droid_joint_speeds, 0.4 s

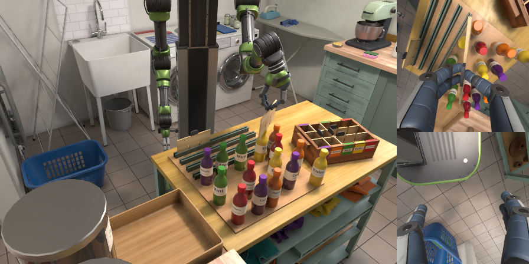R joints 3 -24 64 -2 -74 -1, 99 -224 573, 9 0 -100, 100 -1 9, 126, tips 0 -75 146, 12 74 147, -12 74 147. L joints -10 46 82 -31 -107 -134, 694 159 1168, -6 -8 -99, 62 78 -10, 0, tips 0 8 144, 12 -7 146, -12 -8 146. Torso joints 706. Base. Camera 1658 -284 1731, -82 14 -56, 16 99 1

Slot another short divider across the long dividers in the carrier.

[0.00, 0.00, 0.00, 0.00, 0.00, 0.00, 0.00, 0.000, 0.000, 0.000, 0.000, 0.000, 0.000, 0.000, 0.000, 0.000, 0.40, 0.04, -0.08, 0.00, 0.01, 0.05, 1.00, 0.000, 0.004, 0.004, 0.000, 0.004, -0.004, 0.000, 0.000, 0.000, 0.000, 0.000, 0.000, 0.000]
